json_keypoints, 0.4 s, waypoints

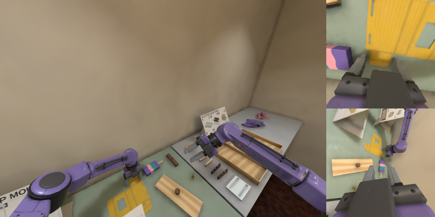R 544 -109 1170, -7 78 -62, 36 60 71, 38. L 607 212 878, 0 0 -100, -59 80 0, 77. Base. Camera 143 3 1587, 92 3 -39, 4 -100 0
{"right": {"points": [552.1, -202.8, 1245.1, 533.6, -126.9, 1149.4, 554.7, -91.7, 1191.0]}, "left": {"points": [607.1, 211.5, 997.9, 577.9, 250.7, 878.1, 635.5, 172.7, 877.8]}, "base": [0.0, 0.0, 0.000]}

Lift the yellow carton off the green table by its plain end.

{"right": {"points": [551.7, -202.8, 1245.3, 533.2, -126.9, 1149.6, 554.3, -91.8, 1191.2]}, "left": {"points": [607.0, 211.2, 989.9, 578.0, 250.3, 870.0, 635.7, 172.3, 869.8]}}
